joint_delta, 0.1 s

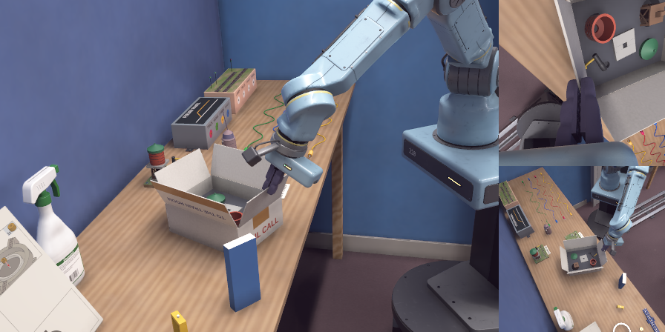R joints -42 46 -29 87 -9 41 154, 653 201 133, 36 -20 -91, 54 -75 38, 1. Torso joints 470. Base. Camera 928 1112 642, -23 -87 -44, -95 29 -8

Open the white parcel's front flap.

R388552382543474426584499 B500500500
